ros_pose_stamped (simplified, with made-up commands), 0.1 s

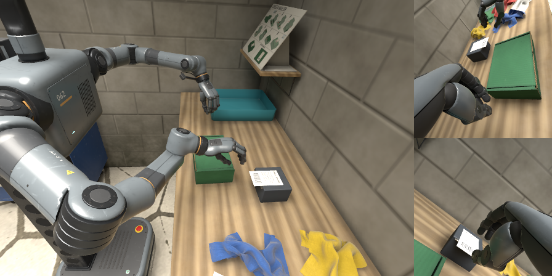R 628 -20 161, 55 6 -84, 83 9 55, 29, tips 17 24 123, 26 69 124, 6 70 124, -15 70 121. L 534 308 178, 0 -1 -100, -66 75 0, 4, tips 17 -37 124, 24 -57 125, 6 -57 124, -14 -58 121. Base. Camera 496 -575 662, 4 80 -59, 100 -1 5
right_pose: {position: {x: 0.6277, y: -0.0196, z: 0.1614}, orientation: {x: 0.640, y: 0.713, z: 0.212, w: 0.193}}
right_gripper: {position: 0.0290}
right_thumb: {thumb_x: 0.0166, thumb_y: 0.0242, thumb_z: 0.1231}
right_index: {index_x: 0.0256, index_y: 0.0695, index_z: 0.1243}
right_middle: {middle_x: 0.0056, middle_y: 0.0700, middle_z: 0.1241}
right_ring: {ring_x: -0.0147, ring_y: 0.0705, ring_z: 0.1213}
left_pose: {position: {x: 0.5337, y: 0.3079, z: 0.1785}, orientation: {x: 0.352, y: -0.936, z: 0.003, w: 0.001}}
left_gripper: {position: 0.0036}
left_thumb: {thumb_x: 0.0169, thumb_y: -0.0368, thumb_z: 0.1239}
left_index: {index_x: 0.0244, index_y: -0.0573, index_z: 0.1245}
left_middle: {middle_x: 0.0056, middle_y: -0.0566, middle_z: 0.1244}
left_ring: {ring_x: -0.0135, ring_y: -0.0577, ring_z: 0.1209}
base: {forward: 0.0000, left: 0.0000, turn_left: 0.000}

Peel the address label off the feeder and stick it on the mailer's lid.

right_pose: {position: {x: 0.6600, y: -0.0355, z: 0.1289}, orientation: {x: 0.641, y: 0.695, z: 0.239, w: 0.222}}
right_gripper: {position: 0.0300}
right_thumb: {thumb_x: 0.0165, thumb_y: 0.0234, thumb_z: 0.1232}
right_index: {index_x: 0.0252, index_y: 0.0699, index_z: 0.1244}
right_middle: {middle_x: 0.0056, middle_y: 0.0702, middle_z: 0.1242}
right_ring: {ring_x: -0.0150, ring_y: 0.0704, ring_z: 0.1213}
left_pose: {position: {x: 0.5346, y: 0.3091, z: 0.1779}, orientation: {x: 0.353, y: -0.936, z: 0.001, w: 0.005}}
left_gripper: {position: 0.0035}
left_thumb: {thumb_x: 0.0170, thumb_y: -0.0368, thumb_z: 0.1239}
left_index: {index_x: 0.0243, index_y: -0.0573, index_z: 0.1245}
left_middle: {middle_x: 0.0056, middle_y: -0.0562, middle_z: 0.1237}
left_ring: {ring_x: -0.0138, ring_y: -0.0578, ring_z: 0.1208}
base: {forward: -0.0001, left: 0.0000, turn_left: 0.000}
